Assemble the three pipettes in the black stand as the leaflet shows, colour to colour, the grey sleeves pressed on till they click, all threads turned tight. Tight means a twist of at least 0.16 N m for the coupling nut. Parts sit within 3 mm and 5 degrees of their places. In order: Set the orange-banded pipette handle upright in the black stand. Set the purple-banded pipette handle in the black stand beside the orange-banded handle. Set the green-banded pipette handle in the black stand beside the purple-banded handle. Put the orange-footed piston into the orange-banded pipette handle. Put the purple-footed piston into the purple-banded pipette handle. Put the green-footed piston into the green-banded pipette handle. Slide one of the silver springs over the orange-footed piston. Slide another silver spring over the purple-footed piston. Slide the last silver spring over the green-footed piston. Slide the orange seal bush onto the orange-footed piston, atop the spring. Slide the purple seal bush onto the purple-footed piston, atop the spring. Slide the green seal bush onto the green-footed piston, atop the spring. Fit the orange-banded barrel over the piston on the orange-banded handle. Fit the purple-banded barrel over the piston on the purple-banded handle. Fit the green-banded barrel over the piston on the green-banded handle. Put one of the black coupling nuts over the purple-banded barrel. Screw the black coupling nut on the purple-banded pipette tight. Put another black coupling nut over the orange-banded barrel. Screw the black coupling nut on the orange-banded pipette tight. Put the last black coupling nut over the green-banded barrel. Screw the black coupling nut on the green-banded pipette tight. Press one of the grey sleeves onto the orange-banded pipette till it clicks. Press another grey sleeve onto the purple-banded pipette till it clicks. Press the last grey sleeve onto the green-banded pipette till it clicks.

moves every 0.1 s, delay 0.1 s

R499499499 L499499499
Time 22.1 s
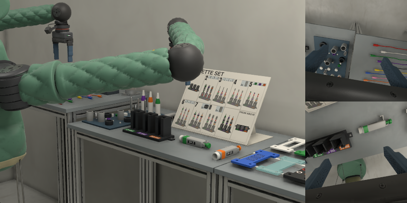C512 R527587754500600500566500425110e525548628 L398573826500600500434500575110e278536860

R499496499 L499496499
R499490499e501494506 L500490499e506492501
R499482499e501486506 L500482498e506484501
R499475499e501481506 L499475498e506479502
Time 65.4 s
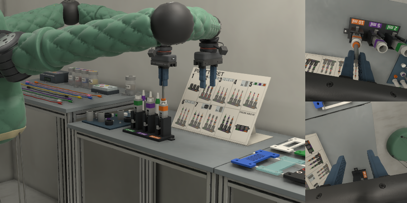C512 R553582708500600500430500429046e512517588 L512593768500600500434500575010e403517831

L498513500e508510495
L498509499500500500516
L498504499
L498500500
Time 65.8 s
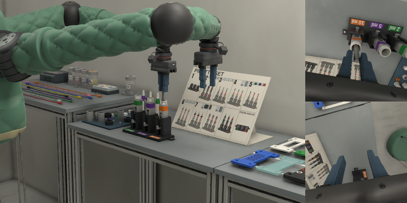C512 R553582708500600500430500429046e512517588 L512598768500600500434500575026e404519831

hold
hold
hold
hold
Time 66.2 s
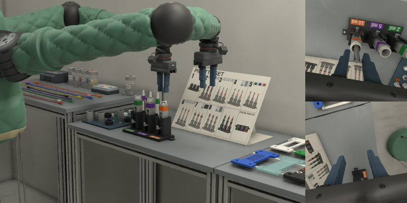C512 R553582708500600500430500429046e512517588 L512598768500600500434500575026e404519831

hold
hold
hold
hold
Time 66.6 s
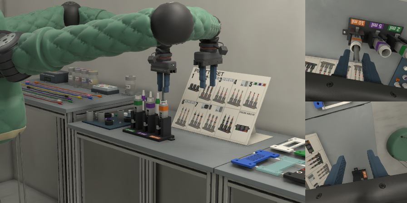C512 R553582708500600500430500429046e512517588 L512598768500600500434500575026e404519831

hold
hold
L498492500
L498484500
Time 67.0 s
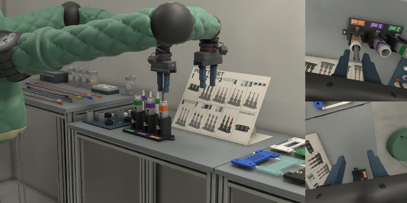C512 R553582708500600500430500429046e512517588 L512598768500600500434500575026e404519831

L498470501
L497461505
L494462519e492487503
L491471534e487491509
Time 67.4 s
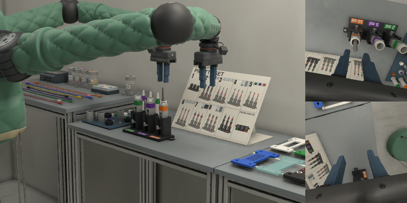C512 R553582708500600500430500429046e512517588 L512585769500600500434500575026e402515831

L488492545e485504515
L488510549e486515517
L488522550e485520518
L489523547e486520516
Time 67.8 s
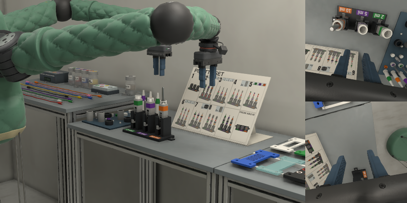C512 R552582709500600500430500429046e512517588 L507586790500600500434500575026e391515840

L488523547e487520515
L488522547e487520514
L488521546e487520513
L488523547e490521511
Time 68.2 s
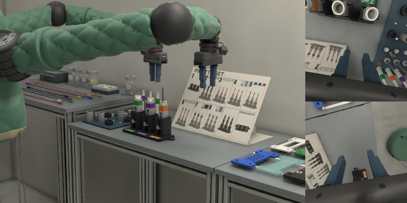C512 R553582708500600500430500429046e512517587 L503595808500600500434500575026e384519846

L488523548e490521510
L488523549e489522510
L488523549e490522509
L488522546e492519507
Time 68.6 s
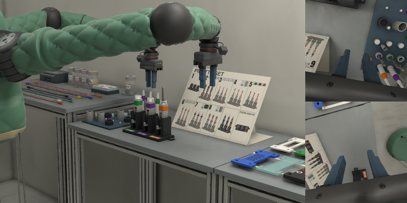C512 R553582709500600500430500429046e512517588 L498606830500600500434500575026e374528853

L488523548e493520506
L488522546e494520505
L489521545e498519503
L490519540
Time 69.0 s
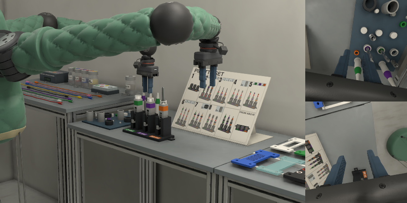C512 R553582708500600500430500429046e512517587 L494615848500600500434500575026e369532856

L492514530
L495507518
L497502508
hold
